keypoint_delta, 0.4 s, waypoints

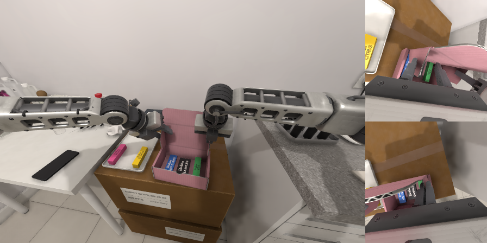R 103 314 346, 8 93 36, 97 0 -22, 2. L -73 304 371, 47 75 47, 87 -48 -11, 45. Base. Camera 1207, 0 55 83, 100 0 0

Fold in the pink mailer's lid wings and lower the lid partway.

R486535441510461564519461562 L492530462501503488509485516 B500500500
